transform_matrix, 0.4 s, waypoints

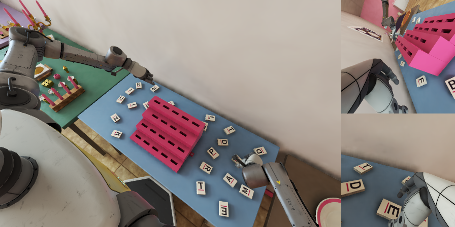R 556 -364 38, 9 22 -97, 94 -35 1, 35, tips 13 15 134, 16 86 135, 7 47 80, -11 43 72. L 619 303 186, 47 -13 -87, 4 99 -13, 36, tips 13 -15 134, 17 -86 136, 7 -47 81, -11 -43 72. Base. Camera 153 -206 852, 44 33 -83, 58 -81 -2
right matrix: 0.335 0.938 0.089 0.556 0.911 -0.346 0.223 -0.364 0.240 0.006 -0.971 0.038; gripper: 0.035; thumb: 0.013 0.015 0.134; index: 0.016 0.086 0.135; middle: 0.007 0.047 0.080; ring: -0.011 0.043 0.072
left matrix: -0.884 0.040 0.465 0.619 -0.026 0.991 -0.135 0.303 -0.466 -0.131 -0.875 0.186; gripper: 0.036; thumb: 0.013 -0.015 0.134; index: 0.017 -0.086 0.136; middle: 0.007 -0.047 0.081; ring: -0.011 -0.043 0.072
base: 0.000 0.000 0.000

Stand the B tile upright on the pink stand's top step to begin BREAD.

right matrix: 0.337 0.938 0.085 0.556 0.911 -0.348 0.220 -0.364 0.236 0.003 -0.972 0.038; gripper: 0.036; thumb: 0.012 0.015 0.134; index: 0.016 0.087 0.136
left matrix: -0.797 0.484 0.361 0.603 0.436 0.875 -0.212 0.300 -0.419 -0.012 -0.908 0.180; gripper: 0.035; index: 0.017 -0.085 0.136; middle: 0.007 -0.048 0.080
